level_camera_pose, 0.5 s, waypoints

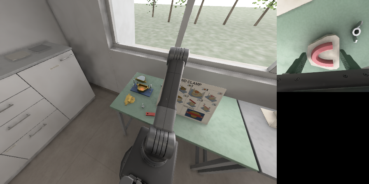R 361 680 739, -1 100 0, -76 0 65, 83. Base. Camera 1564, 0 73 68, 100 0 0
R590670435499600500424500565083 B500500500

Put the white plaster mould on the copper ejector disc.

R582657439501600507436495576073
